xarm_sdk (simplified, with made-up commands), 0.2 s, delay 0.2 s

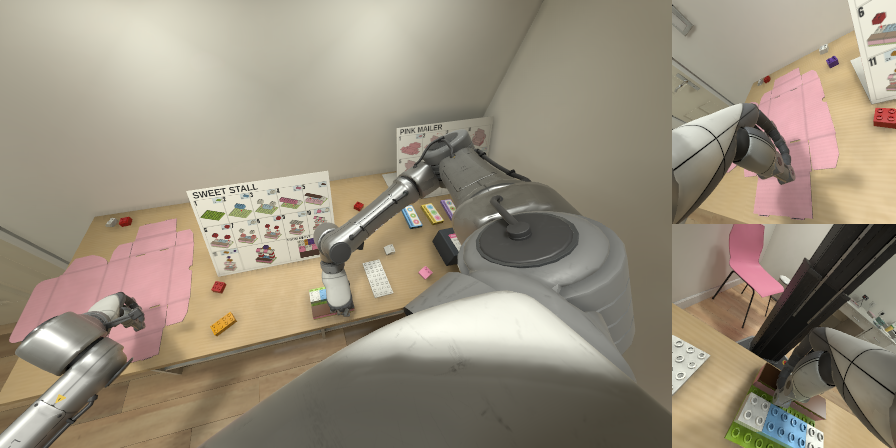R 299 -180 35, 0 -1 -100, -93 38 0, 0, tips 19 44 122, 20 55 123, 7 48 70, -11 45 62. L 539 303 100, -1 -1 -100, -99 -13 1, 0, tips 18 -43 122, 21 -56 124, 7 -47 73, -11 -45 65. Base. Head -33 52. Camera 117 -39 734, 51 -33 -79, -54 -84 0
right.set_servo_cartesian([299.2, -179.8, 34.9, -179.9, -0.3, -112.1])
right.set_gripper_position(0)
right.move_thumb(18.6, 44.0, 122.1)
right.move_index(19.8, 54.9, 122.9)
right.move_middle(7.2, 47.7, 70.5)
right.move_ring(-10.9, 45.1, 62.0)
left.set_servo_cartesian([539.3, 303.0, 100.3, 179.5, -0.3, -82.4])
left.set_gripper_position(0)
left.move_thumb(18.5, -43.4, 122.1)
left.move_index(20.6, -56.3, 123.6)
left.move_middle(7.4, -47.1, 73.5)
left.move_ring(-10.8, -44.8, 65.2)
base.move(0.0, 0.0, 0.0)
head.move(-32.6, 52.3)

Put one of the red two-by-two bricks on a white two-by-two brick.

right.set_servo_cartesian([300.0, -180.6, 39.5, -180.0, -0.1, -112.1])
right.set_gripper_position(3)
right.move_thumb(19.5, 52.3, 119.3)
right.move_index(20.9, 47.9, 120.2)
right.move_middle(7.2, 48.2, 68.0)
right.move_ring(-11.0, 46.1, 60.2)
left.set_servo_cartesian([539.2, 302.4, 101.3, 179.6, -0.2, -82.4])
left.move_thumb(18.5, -45.4, 121.4)
left.move_index(20.3, -54.2, 122.4)
left.move_middle(7.3, -47.2, 72.8)
left.move_ring(-10.8, -44.6, 64.6)
head.move(-32.4, 52.3)
